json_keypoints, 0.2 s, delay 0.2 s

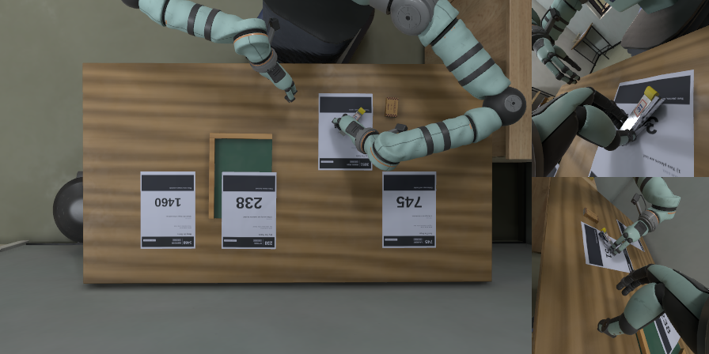R 404 48 74, 7 4 -100, 29 96 6, 52, tips 13 7 104, 18 72 105, 4 72 105. L 404 252 22, 0 0 -100, 18 98 0, 11, tips 13 -24 104, 18 -47 106, 3 -49 105. Base. Camera 631 109 1313, 0 2 -100, -50 87 2
{"right": {"points": [395.6, 42.8, 193.5, 393.4, 13.5, 71.6, 414.2, 82.7, 76.1], "thumb": [12.8, 6.7, 104.4], "index": [17.7, 71.6, 105.2], "middle": [3.5, 71.7, 105.3]}, "left": {"points": [403.6, 252.1, 141.9, 406.8, 267.4, 21.9, 401.2, 237.1, 21.9], "thumb": [13.2, -24.4, 104.4], "index": [17.5, -47.1, 105.7], "middle": [3.2, -48.6, 104.6]}, "base": [0.0, 0.0, 0.000]}

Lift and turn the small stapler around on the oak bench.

{"right": {"points": [365.3, 137.3, 182.2, 368.5, 104.7, 61.2, 366.3, 177.2, 63.3], "thumb": [13.0, 6.5, 104.4], "index": [17.7, 72.0, 105.4]}, "left": {"points": [403.6, 252.4, 141.8, 405.7, 262.3, 21.8, 402.1, 242.6, 21.8], "thumb": [16.2, -51.4, 93.4], "index": [16.5, -26.1, 94.7], "middle": [3.5, -42.9, 102.2]}}
